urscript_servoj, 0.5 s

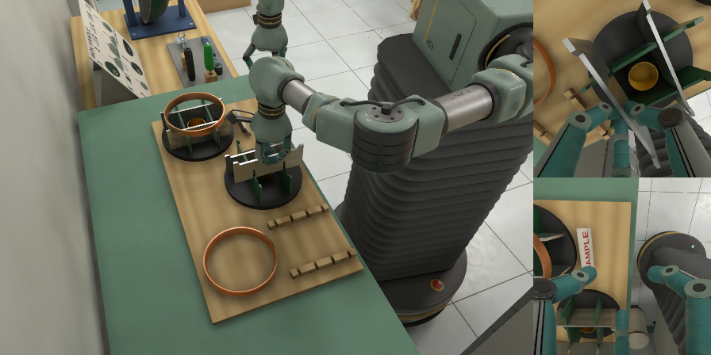R joints 101 41 -104 109 -114 98 55, 471 -192 181, 0 0 -100, -95 31 0, 68, tips 0 -42 147, 36 21 147, -36 21 147. L joints 93 24 -100 93 -117 95 -40, 521 87 136, 1 -1 -100, 17 -99 2, 0, tips 0 10 146, 4 -5 145, -6 -4 146. Torso joints 363. Base. Camera 659 772 873, -12 -64 -76, -98 18 1
servoj([1.7668, 0.7117, -1.8077, 1.9080, -1.9880, 1.7062, 0.9643]) # right
rq_move(132) # right
set_thumb([0.000, -0.042, 0.147]) # right
set_index([0.036, 0.021, 0.147]) # right
set_middle([-0.036, 0.021, 0.147]) # right
servoj([1.6209, 0.4124, -1.7519, 1.6185, -2.0398, 1.6647, -0.7036]) # left
rq_move(255) # left
set_thumb([0.000, 0.010, 0.146]) # left
set_index([0.004, -0.005, 0.145]) # left
set_middle([-0.006, -0.004, 0.146]) # left
set_torso([0.363])
set_base([0.000, 0.000, 0.0000])

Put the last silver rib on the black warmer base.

set_thumb([0.000, -0.043, 0.147]) # right
set_index([0.037, 0.021, 0.147]) # right
servoj([1.5396, 0.4040, -1.7746, 1.5941, -2.0838, 1.5954, -0.6773]) # left
rq_move(211) # left
set_thumb([0.000, -0.013, 0.131]) # left
set_index([-0.021, 0.012, 0.122]) # left
set_middle([0.021, 0.012, 0.122]) # left
set_base([0.000, 0.000, -0.0001])
